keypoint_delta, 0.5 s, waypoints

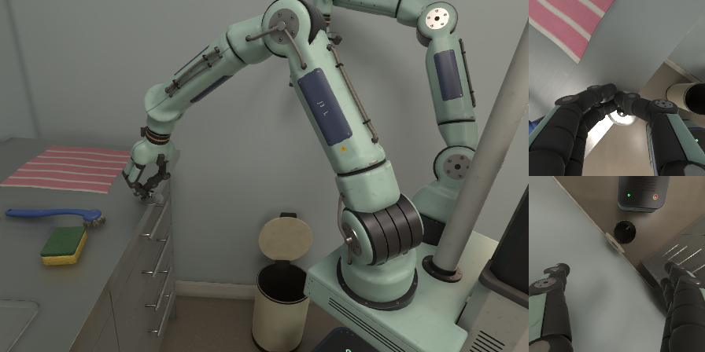R 192 236 1240, 0 100 0, -71 0 -71, 152, tips 0 -92 177, 15 90 178, -15 90 178. L -298 501 849, -30 94 17, 74 12 66, 0, tips 0 6 172, 15 -9 175, -15 -9 175. Camera 1442, 4 46 89, 100 -9 0

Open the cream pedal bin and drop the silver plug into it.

R500500500 L498491500518504516483498485t500520505i500484503m500484503
